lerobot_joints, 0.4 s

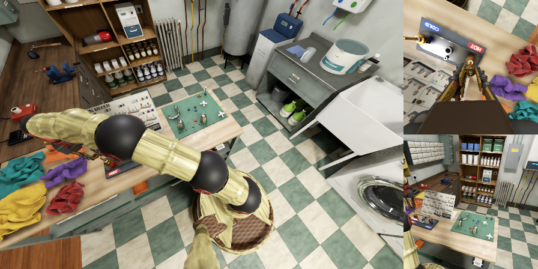R joints -52 40 15 56 0 69 -158, 496 597 187, 0 -1 -100, -51 86 -1, 25. Torso joints 245. Base. Camera 39 174 860, 46 -19 -86, -38 -93 1
{"j1.pos": -52.1, "j2.pos": 40.0, "j3.pos": 15.3, "j4.pos": 55.9, "j5.pos": -0.1, "j6.pos": 69.0, "j7.pos": -158.4, "grip.pos": 19, "t1.pos": 245.5, "forward.pos": 0.0, "left.pos": 0.0, "turn_left.pos": 0.0}

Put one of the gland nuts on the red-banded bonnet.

{"j1.pos": -52.1, "j2.pos": 40.7, "j3.pos": 16.2, "j4.pos": 56.3, "j5.pos": -0.1, "j6.pos": 67.1, "j7.pos": -158.3, "grip.pos": 12, "t1.pos": 245.5, "forward.pos": 0.1, "left.pos": 0.1, "turn_left.pos": 0.0}
